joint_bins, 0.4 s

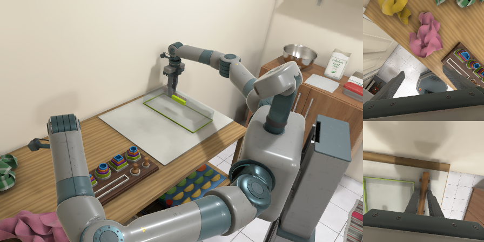R joints 89 58 -97 46 95 -84 9, 647 -689 30, 0 0 -100, -37 -93 0, 26. L joints 111 59 -94 106 104 -100 76, 553 367 226, -1 0 -100, 48 -88 0, 128. Torso joints 639. Base. Camera 86 917 1023, 23 -78 -58, -93 -36 11

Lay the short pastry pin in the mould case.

127 128 128 128 128 128 128 53 128 128 128 128 128 128 128 255 128 128 128 128
